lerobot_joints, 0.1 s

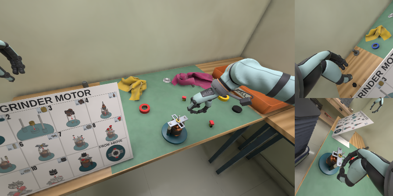R joints 67 81 -53 105 141 -76 -26, 470 -239 130, -4 0 -100, 14 99 -1, 1, tips 15 29 90, 17 47 91, 5 37 53. L joints 126 96 -88 116 118 -94 82, 483 307 327, 0 0 -100, -99 -12 0, 23, tips 13 -22 104, 20 -57 105, 5 -57 106. Torso joints 201. Base. Camera 175 -9 507, 72 -8 -69, -10 -100 2
{"right_j1.pos": 67.2, "right_j2.pos": 81.1, "right_j3.pos": -52.9, "right_j4.pos": 105.3, "right_j5.pos": 140.7, "right_j6.pos": -76.0, "right_j7.pos": -26.2, "right_grip.pos": 1, "right_thumb_x.pos": 14.7, "right_thumb_y.pos": 29.2, "right_thumb_z.pos": 90.0, "right_index_x.pos": 17.2, "right_index_y.pos": 47.2, "right_index_z.pos": 91.4, "right_middle_x.pos": 5.4, "right_middle_y.pos": 37.4, "right_middle_z.pos": 52.9, "left_j1.pos": 126.2, "left_j2.pos": 96.5, "left_j3.pos": -88.2, "left_j4.pos": 116.1, "left_j5.pos": 118.1, "left_j6.pos": -93.5, "left_j7.pos": 82.3, "left_grip.pos": 28, "left_thumb_x.pos": 12.8, "left_thumb_y.pos": -21.7, "left_thumb_z.pos": 104.1, "left_index_x.pos": 20.1, "left_index_y.pos": -57.0, "left_index_z.pos": 105.1, "left_middle_x.pos": 4.9, "left_middle_y.pos": -57.0, "left_middle_z.pos": 105.6, "t1.pos": 201.4, "forward.pos": 0.0, "left.pos": 0.0, "turn_left.pos": 0.0}

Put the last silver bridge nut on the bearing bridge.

{"right_j1.pos": 68.9, "right_j2.pos": 80.4, "right_j3.pos": -54.0, "right_j4.pos": 107.8, "right_j5.pos": 135.2, "right_j6.pos": -70.8, "right_j7.pos": -17.0, "right_grip.pos": 1, "right_thumb_x.pos": 15.3, "right_thumb_y.pos": 37.6, "right_thumb_z.pos": 85.3, "right_index_x.pos": 16.6, "right_index_y.pos": 39.1, "right_index_z.pos": 86.1, "right_middle_x.pos": 5.4, "right_middle_y.pos": 37.0, "right_middle_z.pos": 53.2, "left_j1.pos": 126.1, "left_j2.pos": 96.4, "left_j3.pos": -88.2, "left_j4.pos": 116.1, "left_j5.pos": 118.1, "left_j6.pos": -93.5, "left_j7.pos": 82.3, "left_grip.pos": 28, "left_thumb_x.pos": 12.8, "left_thumb_y.pos": -21.7, "left_thumb_z.pos": 104.1, "left_index_x.pos": 20.0, "left_index_y.pos": -56.9, "left_index_z.pos": 105.0, "left_middle_x.pos": 4.9, "left_middle_y.pos": -57.1, "left_middle_z.pos": 105.5, "t1.pos": 201.4, "forward.pos": 0.0, "left.pos": -0.1, "turn_left.pos": 0.0}
